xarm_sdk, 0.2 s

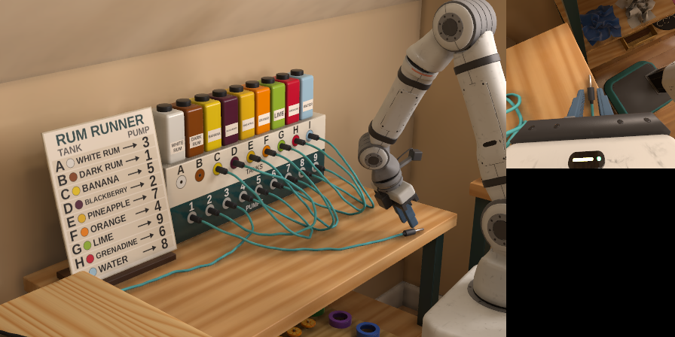R 368 -169 44, -23 -44 -87, -89 45 1, 23. Base. Camera -349 1429 799, 56 -76 -34, -80 -59 -1
arm.set_servo_cartesian([367.9, -169.2, 43.8, 179.5, -30.0, -116.3])
arm.set_gripper_position(179)
base.move(0.0, 0.0, 0.0)

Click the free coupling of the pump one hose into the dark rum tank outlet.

arm.set_servo_cartesian([367.2, -169.8, 24.7, 179.7, -29.9, -116.3])
arm.set_gripper_position(175)
